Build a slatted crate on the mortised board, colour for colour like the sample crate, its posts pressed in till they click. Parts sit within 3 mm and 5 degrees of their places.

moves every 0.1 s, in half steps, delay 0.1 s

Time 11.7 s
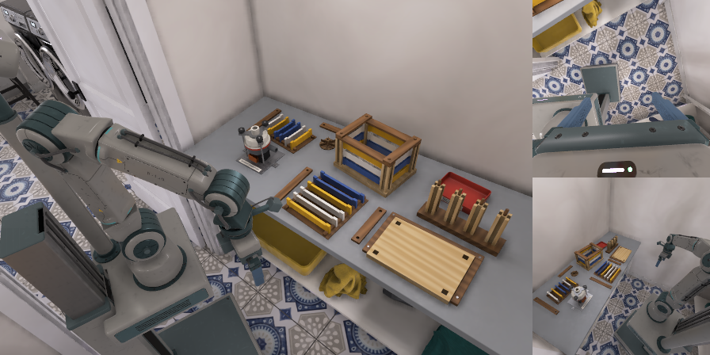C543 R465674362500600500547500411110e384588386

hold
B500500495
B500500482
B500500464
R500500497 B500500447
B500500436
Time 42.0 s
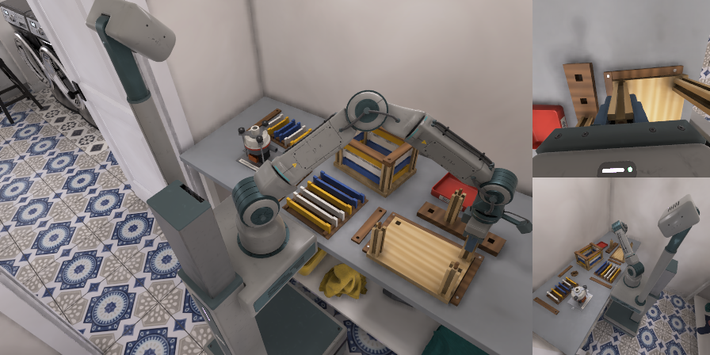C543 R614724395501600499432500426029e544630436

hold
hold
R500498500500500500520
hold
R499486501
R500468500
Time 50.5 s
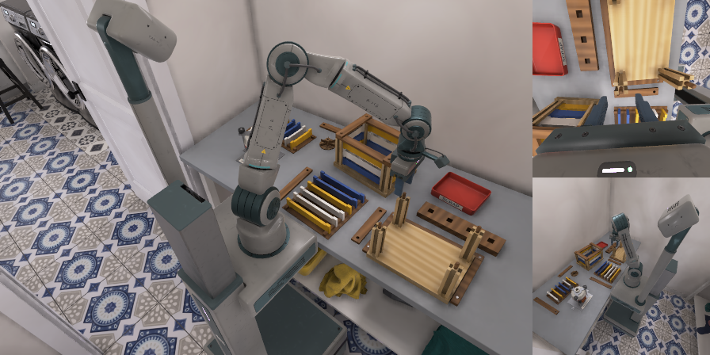C543 R572698433500600500432501427049e496598450

R431538563499502501500
R432550562500504500500
R432552562500504500500e464498518
R431552561e468502522
R431552561501502501500e473504523
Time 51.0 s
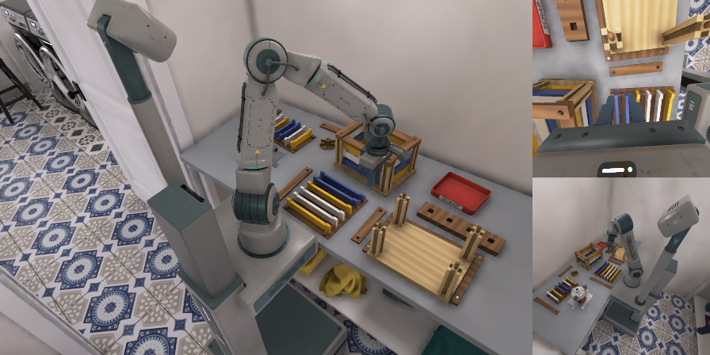C543 R554707449501600500429500429024e484595451

R432552562501504501500e475506523
R432552559e475508526
R432552559500502500500
R436550555500502500500
R452540543
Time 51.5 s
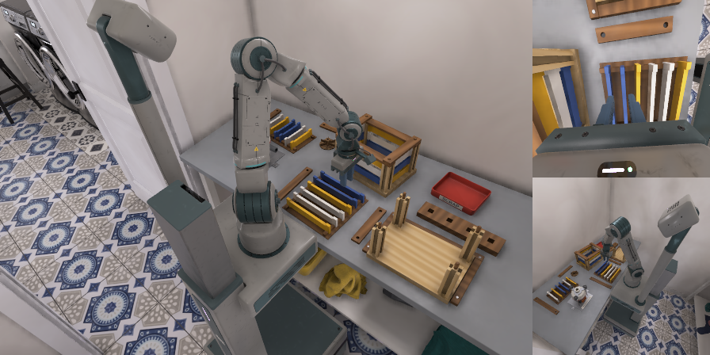C543 R536721464500600500428500431024e477597458

R471528528
R487514512
hold
hold
hold
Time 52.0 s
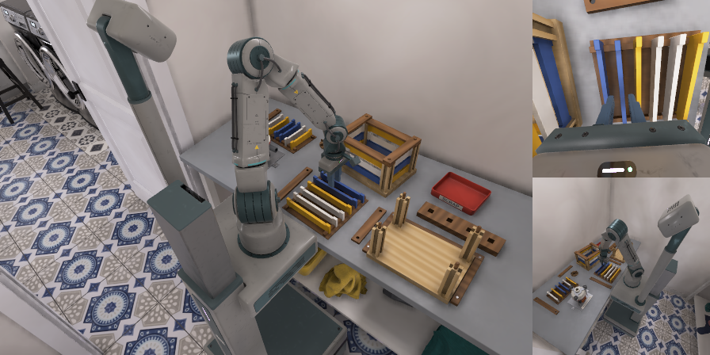C543 R529727471500600500427500431024e475599463

R501512499
R500526497
R500546497500502500500
R500556497
R500550497
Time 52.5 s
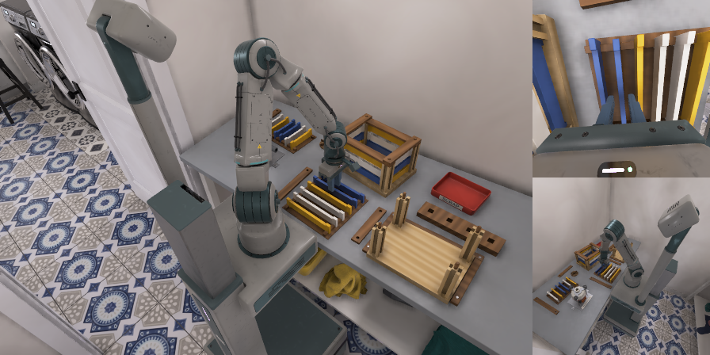C543 R529734470500600500427500432024e479601466

R500534500
R500516500
hold
hold
R499498499500500500475
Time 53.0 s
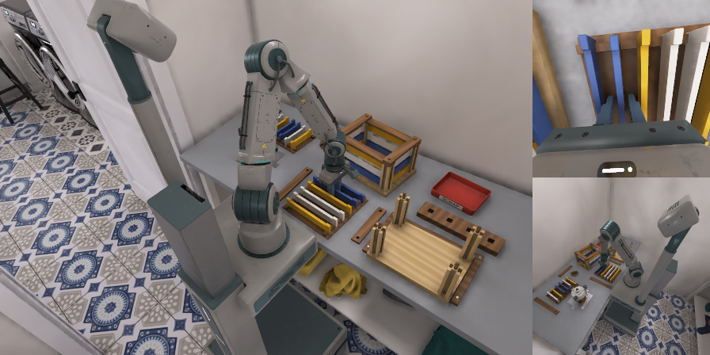C543 R529740470500600500427500432024e485605470

hold
R500500500
hold
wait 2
R500482500
R500458497
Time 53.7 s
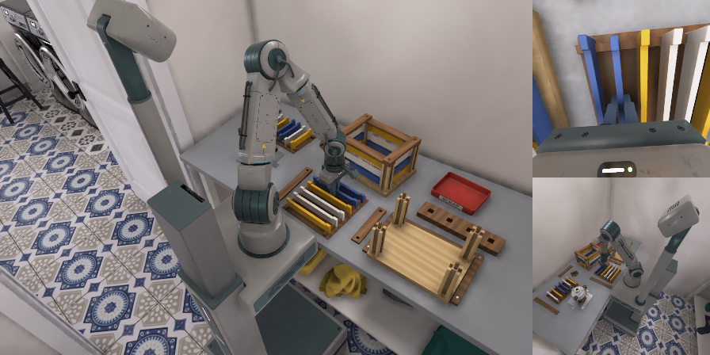C543 R529740470500600500427500432009e485605470

R506428486
R513408471
R524402452500498500500e461456424
R531408437
R536414430499498501500
